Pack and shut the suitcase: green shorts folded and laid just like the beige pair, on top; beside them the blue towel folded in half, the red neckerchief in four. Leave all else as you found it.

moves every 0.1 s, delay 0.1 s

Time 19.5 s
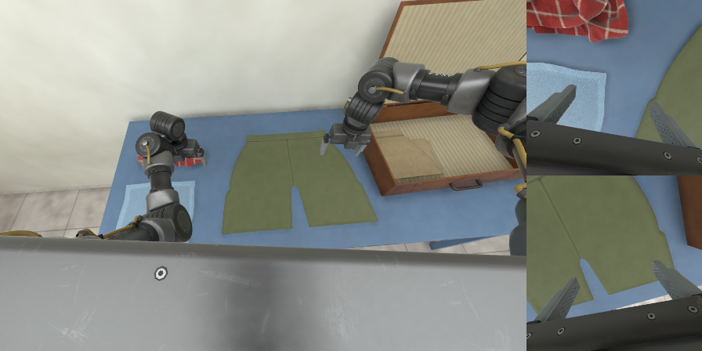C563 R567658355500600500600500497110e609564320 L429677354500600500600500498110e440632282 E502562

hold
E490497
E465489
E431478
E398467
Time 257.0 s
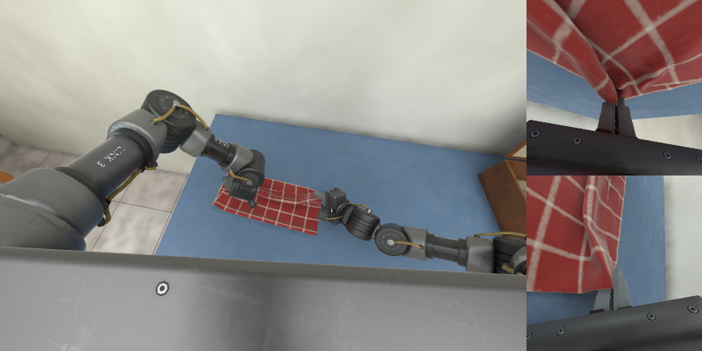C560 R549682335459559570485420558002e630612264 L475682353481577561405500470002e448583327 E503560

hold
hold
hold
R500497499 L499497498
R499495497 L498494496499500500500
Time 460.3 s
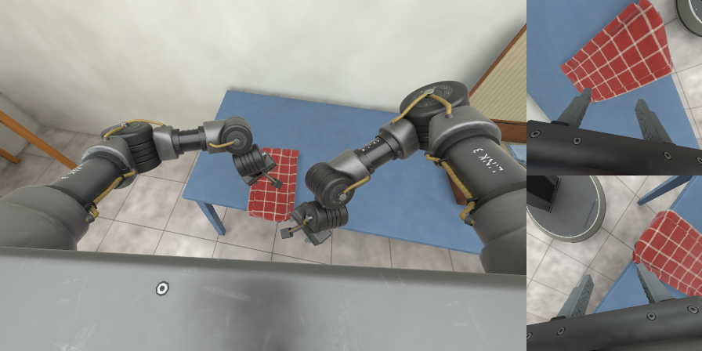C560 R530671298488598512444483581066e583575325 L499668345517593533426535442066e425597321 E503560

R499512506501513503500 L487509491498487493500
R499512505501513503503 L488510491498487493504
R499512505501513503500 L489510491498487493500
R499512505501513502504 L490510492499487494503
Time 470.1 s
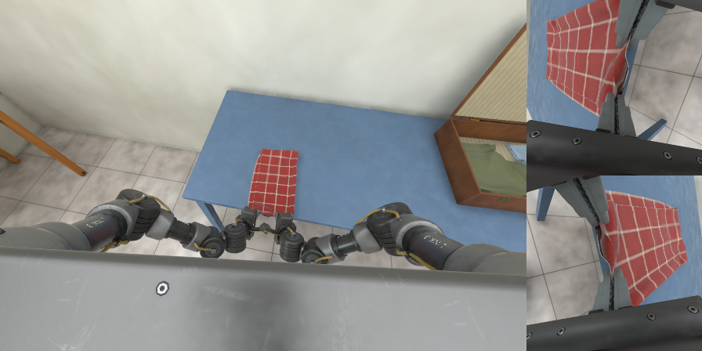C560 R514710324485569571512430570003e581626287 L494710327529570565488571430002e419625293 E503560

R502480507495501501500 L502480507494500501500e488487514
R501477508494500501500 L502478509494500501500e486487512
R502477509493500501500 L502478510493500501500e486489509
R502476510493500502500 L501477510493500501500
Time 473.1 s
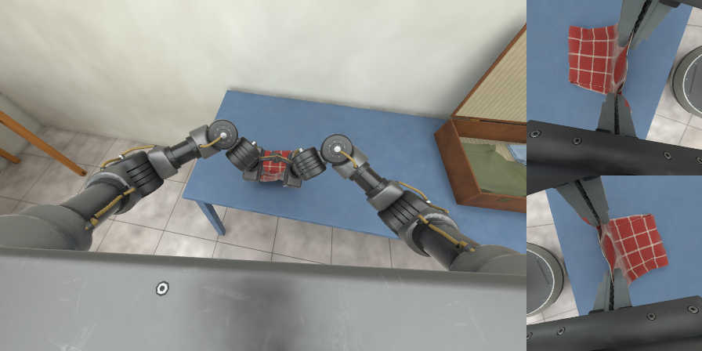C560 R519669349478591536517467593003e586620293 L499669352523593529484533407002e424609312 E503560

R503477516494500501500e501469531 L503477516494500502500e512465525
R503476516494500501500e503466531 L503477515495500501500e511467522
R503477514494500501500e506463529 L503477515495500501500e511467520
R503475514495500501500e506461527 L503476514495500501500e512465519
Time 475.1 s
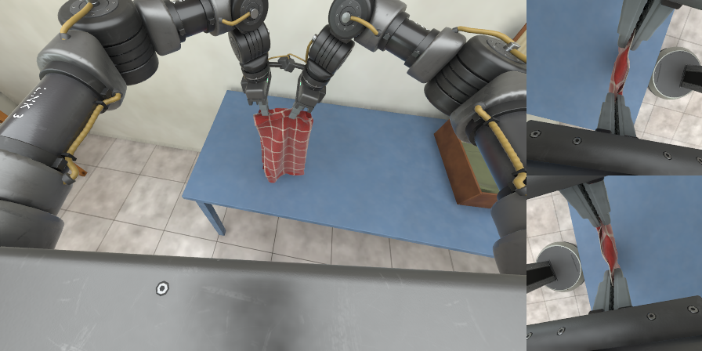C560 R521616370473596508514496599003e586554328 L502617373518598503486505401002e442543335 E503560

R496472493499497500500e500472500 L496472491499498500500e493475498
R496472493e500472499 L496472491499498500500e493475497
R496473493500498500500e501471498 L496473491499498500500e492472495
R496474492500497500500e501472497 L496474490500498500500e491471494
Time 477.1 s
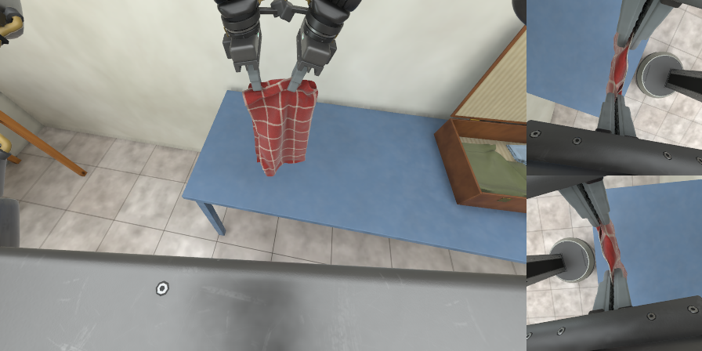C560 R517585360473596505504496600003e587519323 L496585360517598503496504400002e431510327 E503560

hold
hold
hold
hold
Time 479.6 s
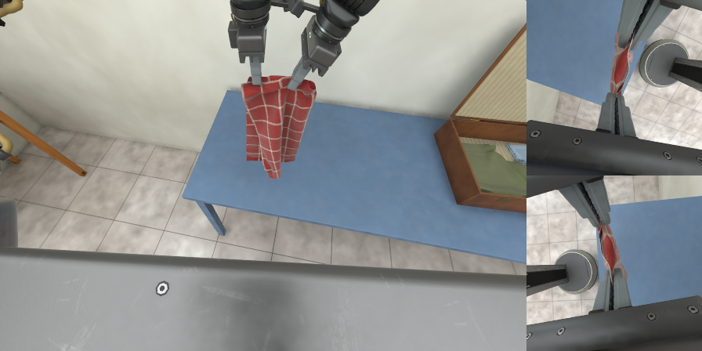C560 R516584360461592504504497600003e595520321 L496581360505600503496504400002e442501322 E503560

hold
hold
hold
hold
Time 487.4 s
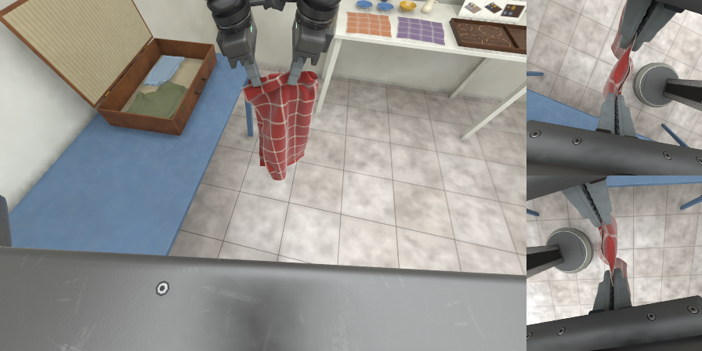C560 R516580359483599505504496600003e577505319 L496582360528596503497504400002e424507325 E503560

L500500501 B522500500
B526500500
B529500500
B533500500
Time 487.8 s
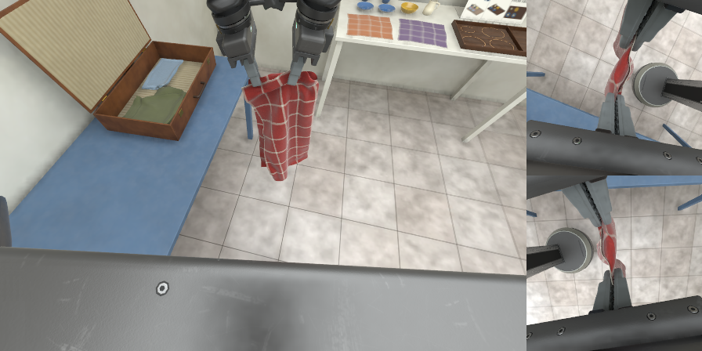C560 R516580359483599505504496600003e577505319 L496582360528596502497503400002e424507325 E503560

B536500500
B539500500
B542500500
B546500500
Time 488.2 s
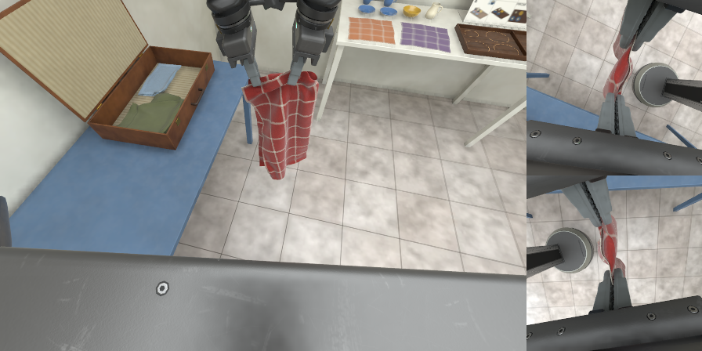C560 R516580359483599505504496600003e577505317 L496582360528596502497503400002e424507323 E503560

B549500500
B551500500
B554500500
B557500500
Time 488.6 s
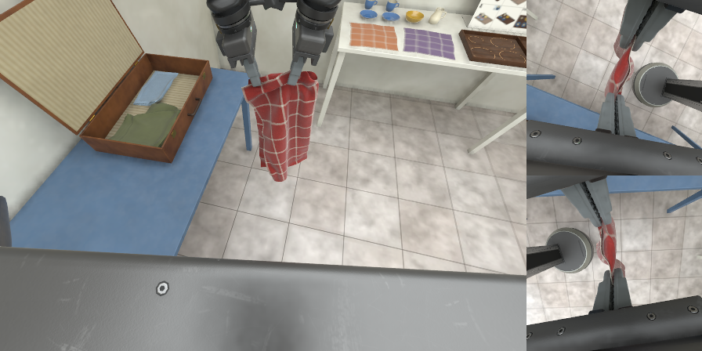C560 R516580359483599505504496600003e577505316 L496582360528596502497503400002e424507323 E503560

B560500500
R500500501 B562500500
B564500500
B566500500
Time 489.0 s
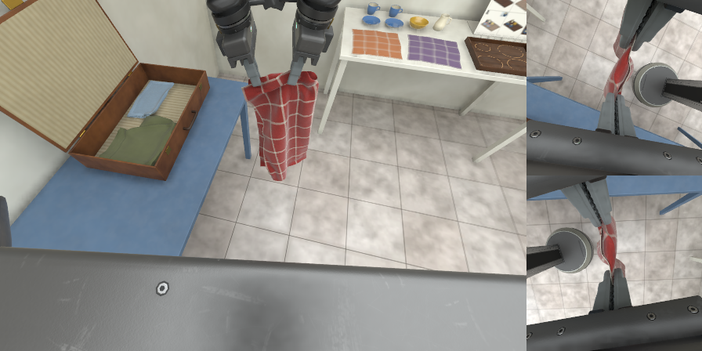C560 R516580359483599505504496600003e577505316 L496582360528596502497503400002e424507322 E503560

B568500500
B568500500
B571500499
B572500499
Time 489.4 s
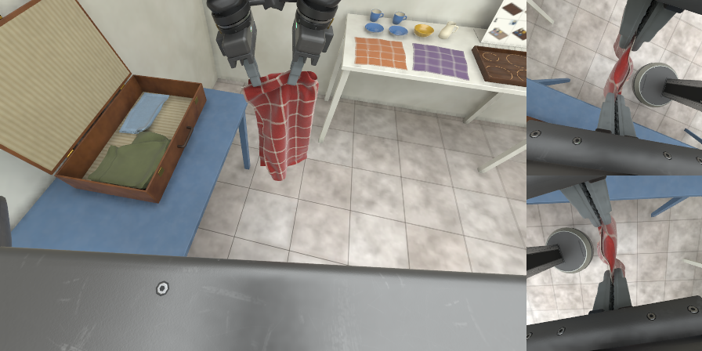C560 R516580359483599505504496600003e577505319 L496582360528596502497503400002e424507325 E503560

B572500500
B573500500
B574500500
B575500500
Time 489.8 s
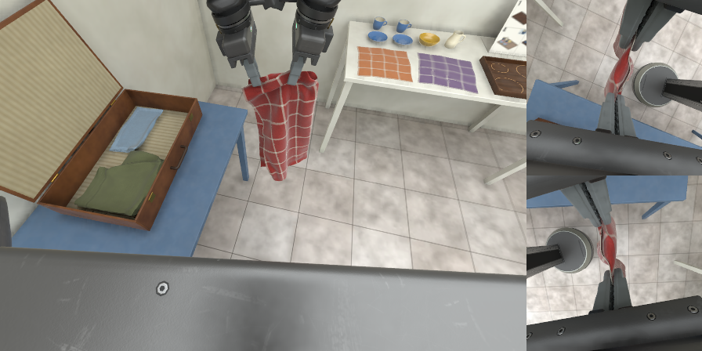C560 R516580359483599505504496600003e577505315 L496582360528596502497503400002e424507321 E503560

B574500500
B574500500
B574500500
B573500500
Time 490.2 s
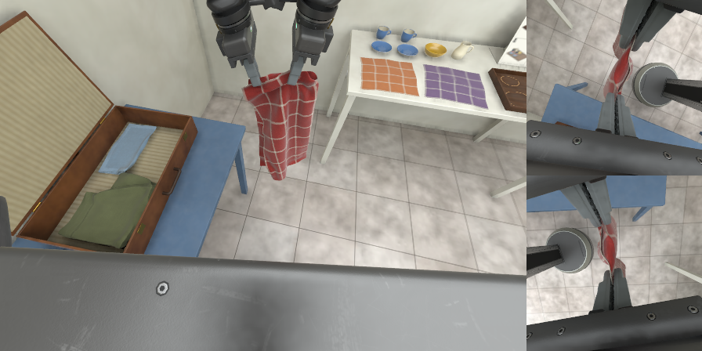C560 R516580359483599504504496600003e577505315 L496582360528596502497503400002e424507321 E503560

B573500499
B572500499
B571500500
B570500500
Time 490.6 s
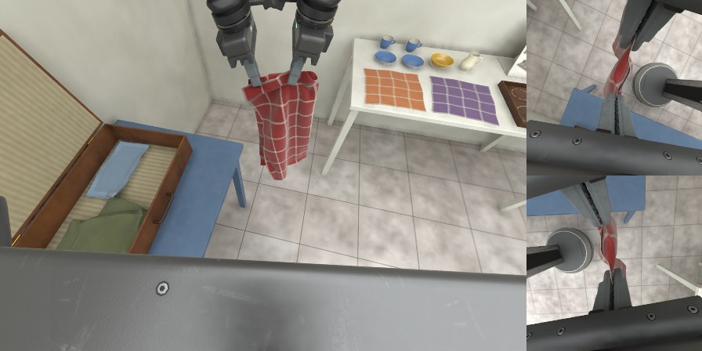C560 R516580359483599504504496600003e577505319 L496582360528596502497503400002e424507325 E503560

B568500500
B567500500
B565500500
B564500500
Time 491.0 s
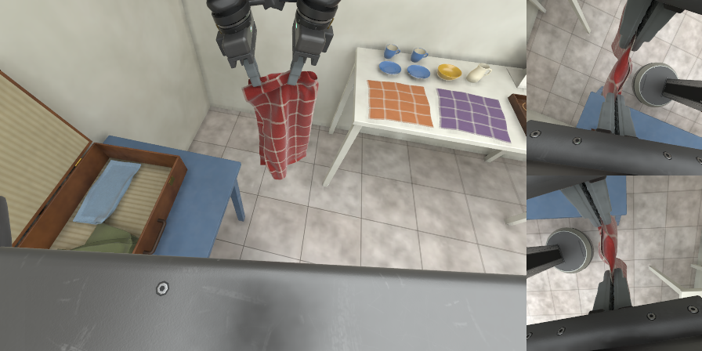C560 R516580359483599504504496600003e577505315 L496582360528596502497503400002e424507321 E503560

B562500500
B559500500
B556500500
B554500500
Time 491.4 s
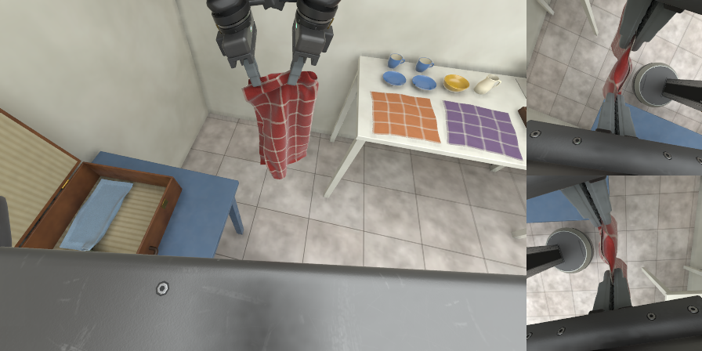C560 R516580359483599504504496600003e577505318 L496582360528596502497503400002e424507324 E503560

B552500500
B548500499
B545500499
B542500500
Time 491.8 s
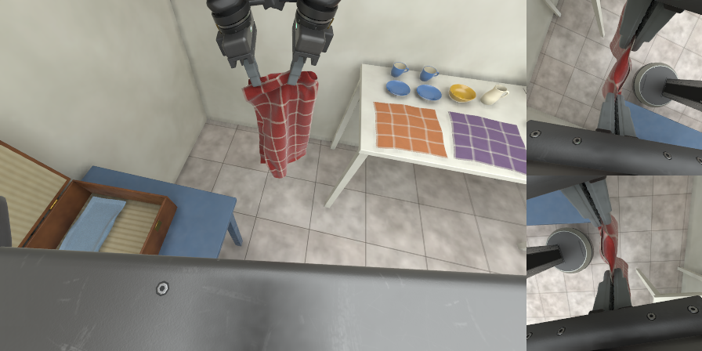C560 R516580359483599504504496600003e577505318 L496582360528596502497503400002e424507324 E503560

B540500500
B536500500
B532500500
B528500500
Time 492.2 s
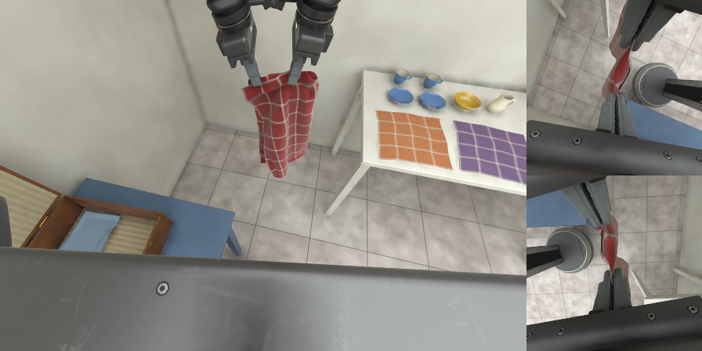C560 R516580359483599504504496600003e577505318 L496582360528596502497503400002e424507324 E503560

B525500500
B521500500
B517500500
B514500500
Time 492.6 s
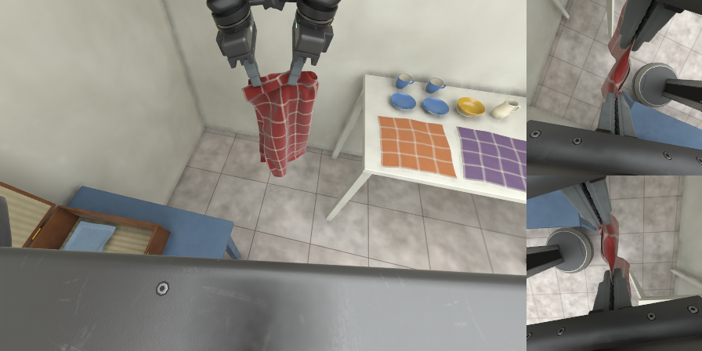C560 R516580359483599504504496600003e577505318 L496582360528596502497503400002e424507324 E503560

B510500500
B506500500
hold
B501500504
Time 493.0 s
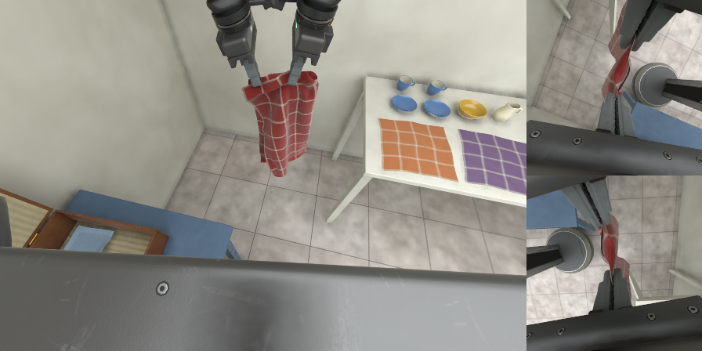C560 R516580359483599504504496600003e577505318 L496582360528596502497503400002e424507324 E503560

B500500511
B500500520
B500500527
R497500501500499500500 B500500535
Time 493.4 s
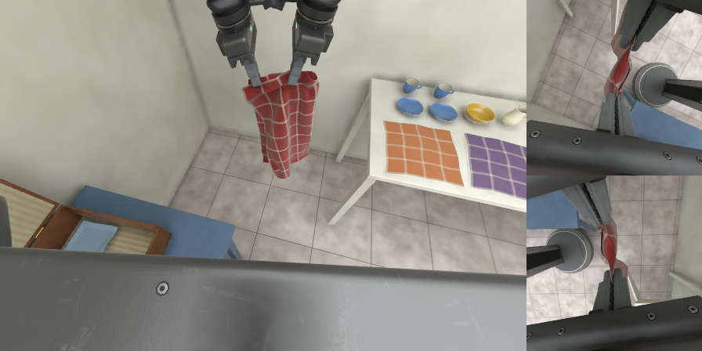C560 R516580359483598505504496600003e577505319 L496582360527596502497503400002e424507325 E503560

L497500500 B500500542
B500500549
B500500554
R499500499 B500500560
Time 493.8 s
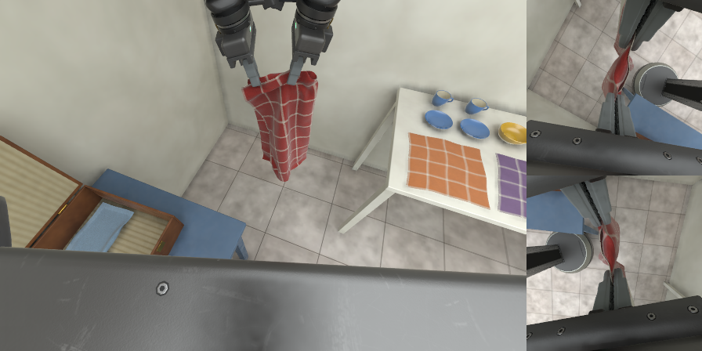C560 R516580359483598504503496600003e579505317 L496582360528596502497503400002e426507326 E503560

R499500499 B500500566
L499500500 B500500572
B500500576
B500500580
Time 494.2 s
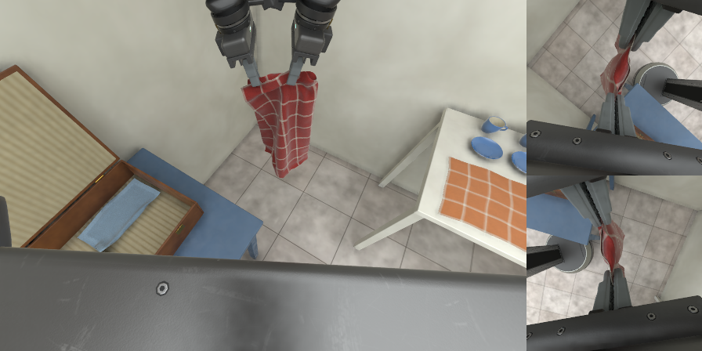C560 R516580359483598504504496600003e577505319 L496582360527596502496503400002e424507325 E503560

R498499499 B500500582
B500500586
B500500588
B500500589
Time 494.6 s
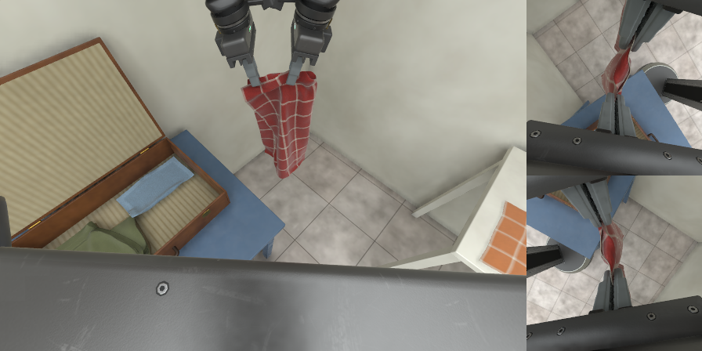C560 R515580359483598504504496600003e580505316 L496582360528596502496503400002e427507327 E503560

L499500499 B500500588
L499500499500499500500 B500500589
B500500589
L500499499 B500500587
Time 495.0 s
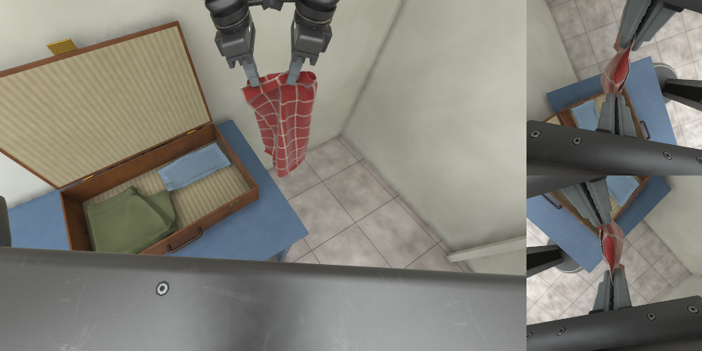C560 R515580359483598504504496600003e577505319 L496582360528596502497503400002e423508325 E503560

B500500584
B500500582
B500500577
B500500573
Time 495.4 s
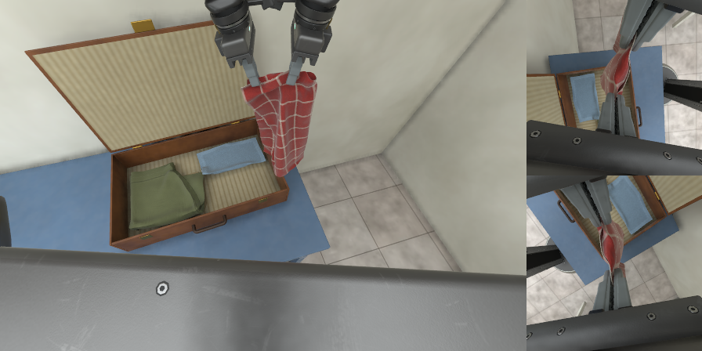C560 R515580359483598504504496600003e577505319 L496582360528596502497503400002e424507325 E503560

B500500569
L501500499 B500500563
B500500557
R502499499 B500500551
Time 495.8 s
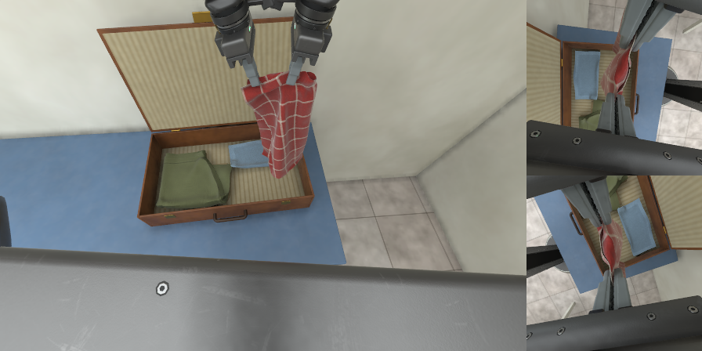C560 R515580359483598504504496600003e577505319 L496582360528596502497503400002e424508325 E503560

B500500544
L502499500 B500500537
B500500530
R502500500 B500500523
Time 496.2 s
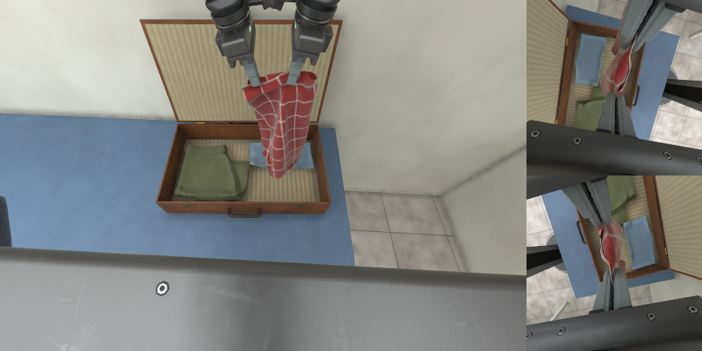C560 R516580359483598504504496600003e578505318 L496582360528596502497503400002e425508326 E503560

B500500515
L502500499500501500500
hold
hold
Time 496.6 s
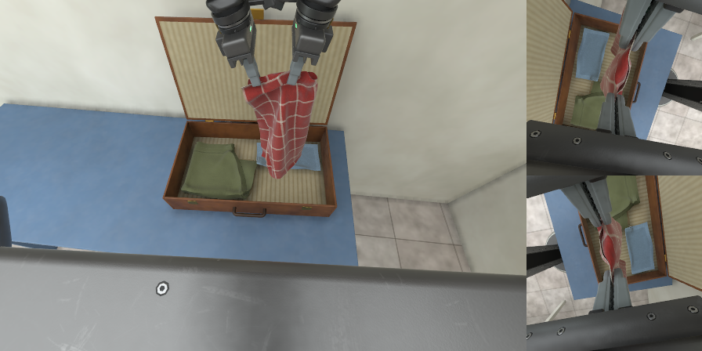C560 R516580359483598504504496600003e578505319 L496582360528596502496503400002e424507325 E503560

hold
hold
hold
hold
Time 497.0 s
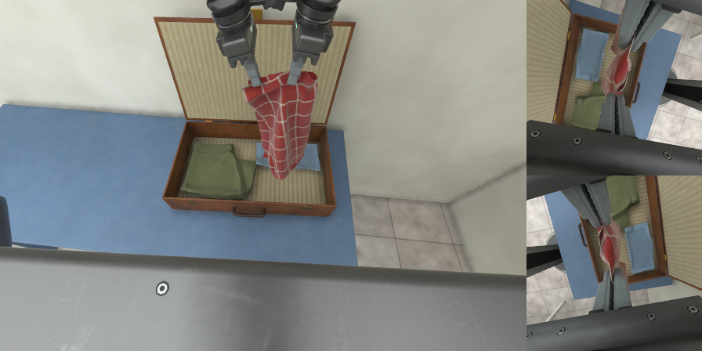C560 R516580359483598504504496600003e577505319 L496582360528596502496503400002e424508325 E503560

hold
hold
hold
hold
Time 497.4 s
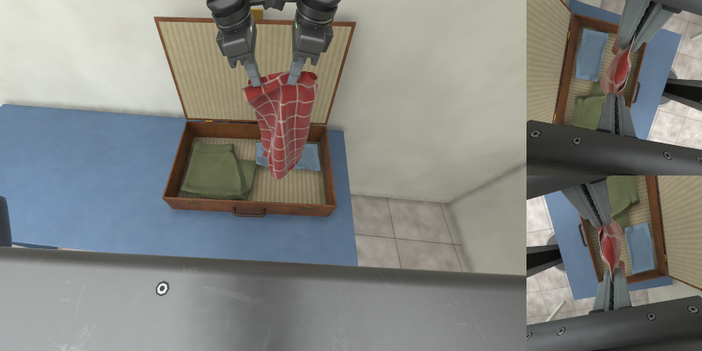C560 R516580359483598504504496600003e577505319 L496582360528596502496503400002e424508325 E503560

hold
hold
hold
hold
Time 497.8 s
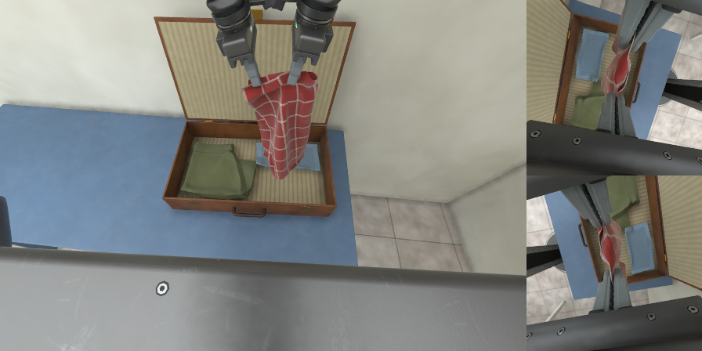C560 R516580359483598504504496600003e577505319 L496582360528596502496503400002e424508325 E503560

hold
hold
hold
hold
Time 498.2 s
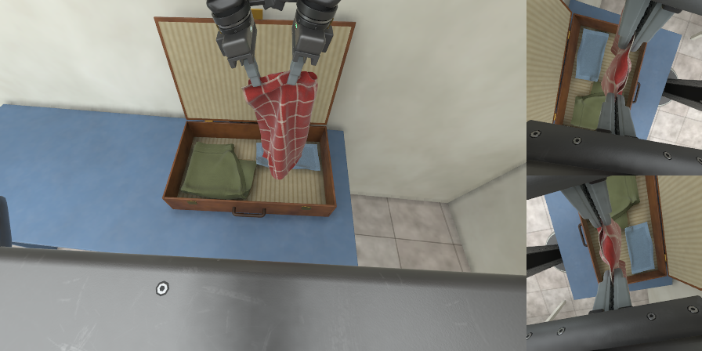C560 R516580359483598504504496600003e577505319 L496582360528596502496503400002e424508325 E503560

hold
hold
hold
hold
hold
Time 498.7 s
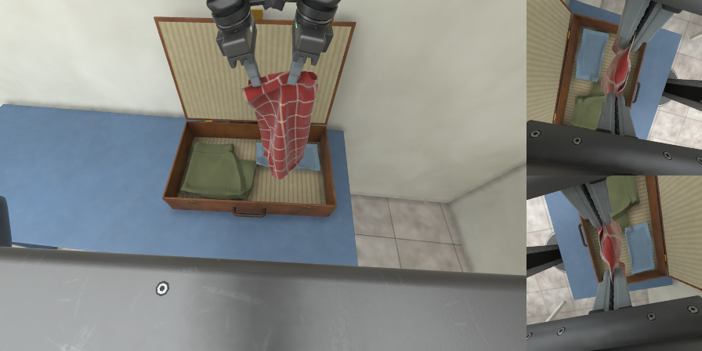C560 R516580359483598504504496600003e577505319 L496582360528596502496503400002e424508325 E503560

hold
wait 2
R500503500e500504500 L500503500e500504500
R500510500e500510500 L500510500e500511500
R500519500e500518500 L500519500e500518500
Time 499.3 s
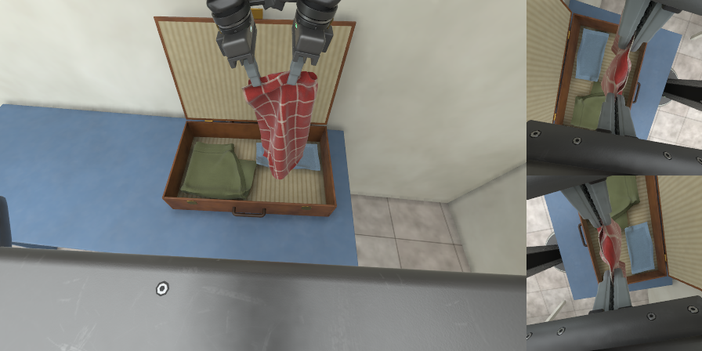C560 R516580360483598505504496600003e577505319 L496582360528596502496503400002e424507325 E503560

R500525500e501523501 L500525500e500523501
R500527500e501525502 L500527500e500525501
R500524500e501524501 L500524500e500524501
R500522500e500522500 L500522500e500522500
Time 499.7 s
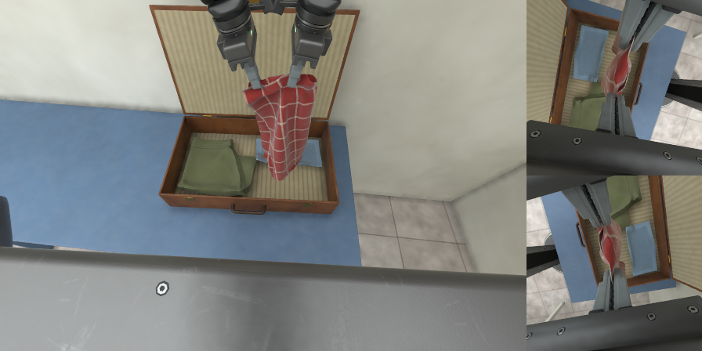C560 R516582359483598504503496600003e577506319 L496584360528596502496503400002e424509325 E503560

R500520499e500521500 L500520499e500521500
R500520499e500521500 L500521499e500521500
R500520500e500520500 L500520499e500520500
R500520500e500520499 L500519500e500520500
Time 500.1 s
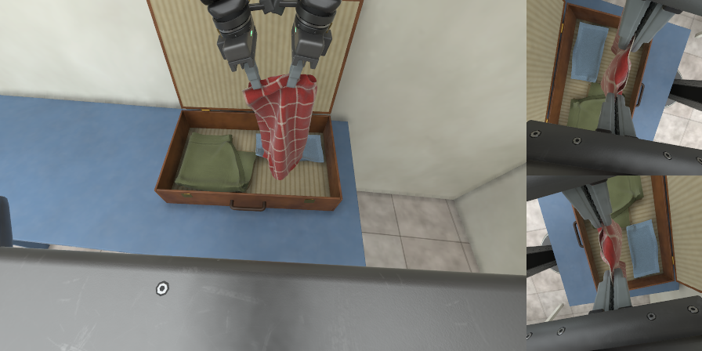C560 R516582359483598505504496600003e577505320 L496584360528596502496503400002e424508326 E503560

R500517500e500519499 L500517500e500519499
R500512500e499515498 L500513500e501515498
Le501507498
R500501499
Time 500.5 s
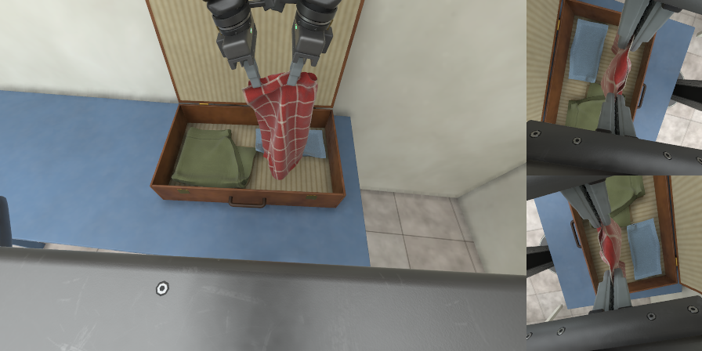C560 R516580359483598504504496600003e577505319 L496582360528596502496503400002e424507325 E503560

hold
hold
hold
hold
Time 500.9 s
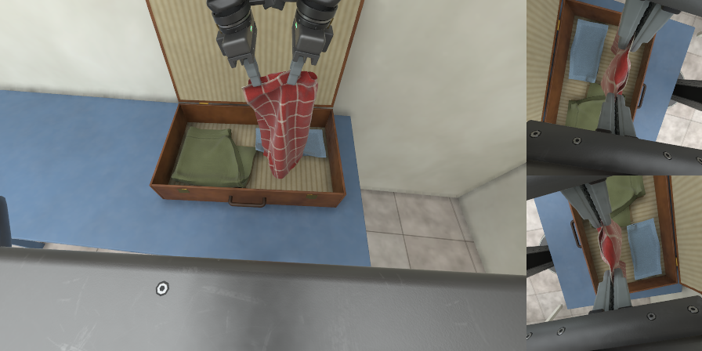C560 R516580359483598505504496600003e577505319 L496582360528596502496503400002e424507325 E503560

hold
R501499502 L500500502
R501499505 L501499505
R502500510501500501500 L502499510501500501500
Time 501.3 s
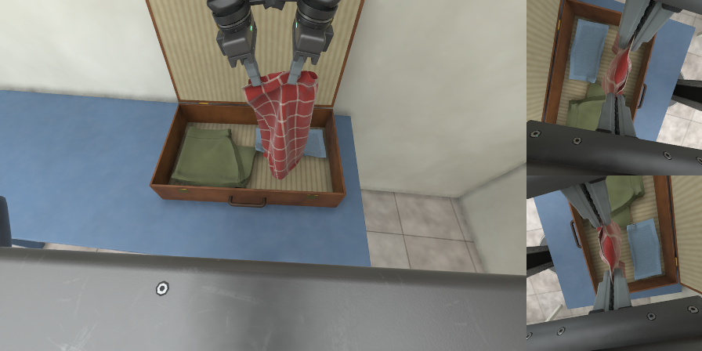C560 R516580361483598504503496600003e577505319 L497582361528596502496503400002e425507325 E503560

R503501514501500502500 L503500514501500502500
R505501518502500502500 L503500517502500502500
R505500519502500502500 L504500519502500502500
R504500520502499502500 L504499520502499502500
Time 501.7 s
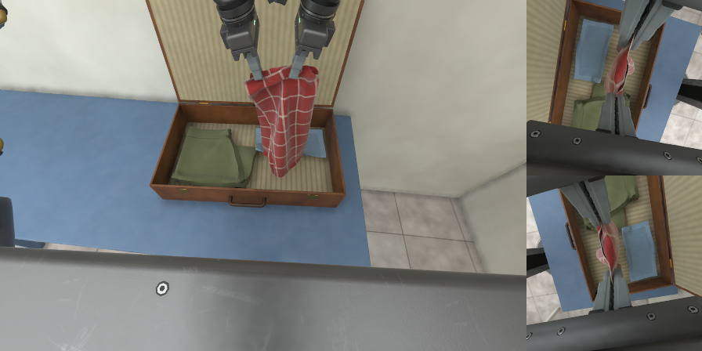C560 R517580366481598506504495600003e577506319 L497582367526597504496505400002e429507325 E503560

R503501520 L503499520502499502500
R503501520501500502500 L503499520
R503501520502500502500 L503500520502500502500
R503501520502500502500 L503500520502500502500
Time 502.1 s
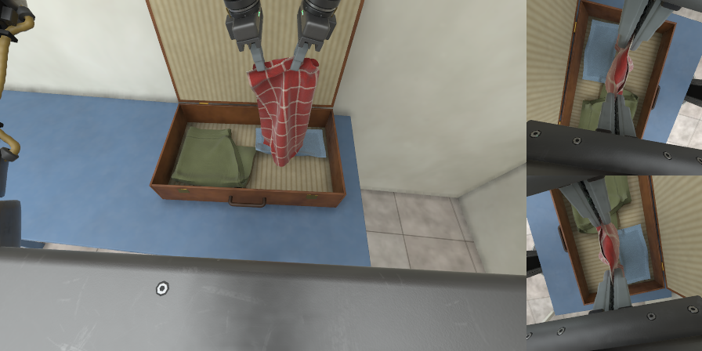C560 R519581375478597508503493600003e574509321 L499582376523597506496507400002e439508326 E503560

R503501520502500502500 L503500520502499502500
R503501520502500502500 L503500520502499502500
R503501520502500501500 L503500520503500501500
R503501520503500500500 L503501520503500501500
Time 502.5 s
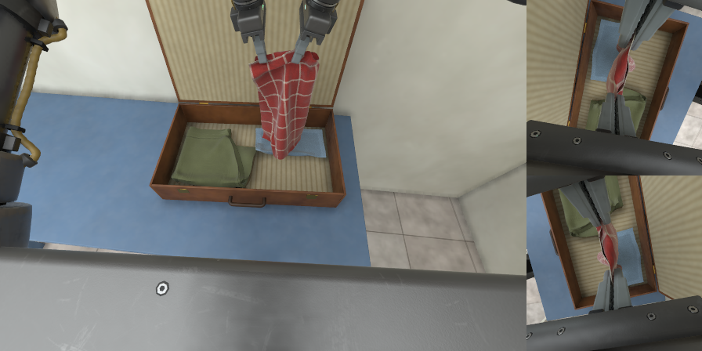C560 R520581383475596510503491600003e571511322 L500582383521598508497509400002e446509326 E503560

R503502520503500501500 L502502521503500501500
R502502520503500501500 L502502521503500501500
R503503521503500501500 L502502520503500501500
R502503520503500501500 L502502520503499501500
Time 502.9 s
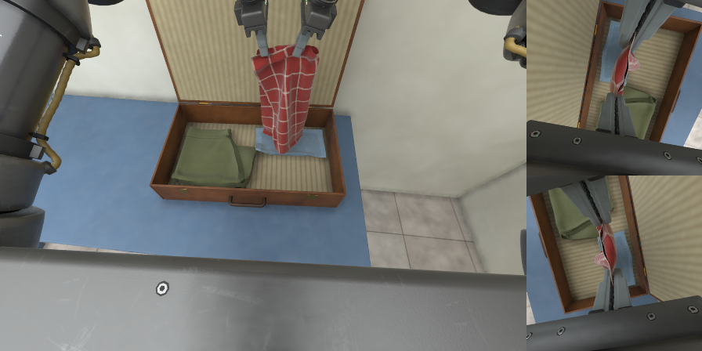C560 R521582392474596514503487599003e564514324 L501582393519597512496513401002e458514326 E503560

R501503520503500501500 L502503520503499501500
R501502519 L502503519
R501502516502500500500 L501502516502500501500
R500502512 L501502513
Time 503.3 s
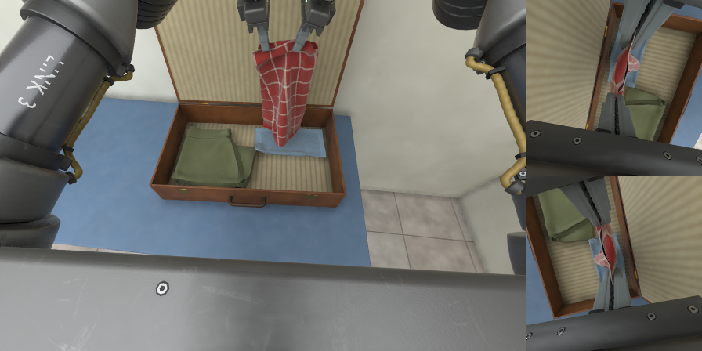C560 R521583399473595516503485599003e559518325 L501583400518597514497515401002e465520326 E503560

R501501508502500500500 L500501509502500500500
R501500504
L500499501
R500500500
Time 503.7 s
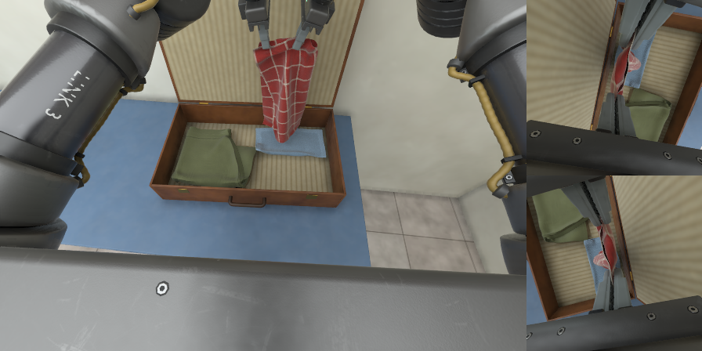C560 R522584402473595518503482598003e555520325 L502584403518597516496517402002e469524326 E503560

hold
hold
hold
hold
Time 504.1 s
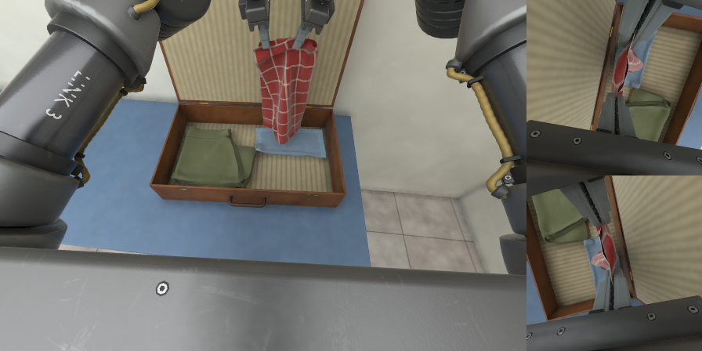C560 R522584402473595518504482598003e555521325 L502584403518597516496517402002e469524326 E503560

hold
hold
hold
hold
